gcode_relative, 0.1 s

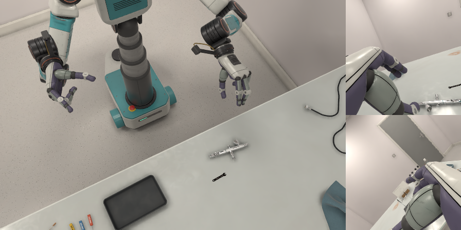R 490 -297 1177, 75 65 -5, 66 -75 4, 65, tips 15 -10 122, 16 103 119, 7 36 87, -9 31 78, -19 32 70. L 643 124 1060, 55 -26 -79, -83 -23 -50, 59, tips 15 -10 122, 23 -85 123, 7 -85 123, -9 -31 78, -19 -32 70. Camera 1019 -265 1928, -42 20 -89, 45 89 -1

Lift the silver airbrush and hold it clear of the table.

T1 G91 G1 X0.0 Y0.0 Z0.0 A0.0 B0.0 C0.0 S64.9
T2 G91 G1 X8.9 Y-7.5 Z-6.0 A3.3 B1.6 C-1.9 S59.3
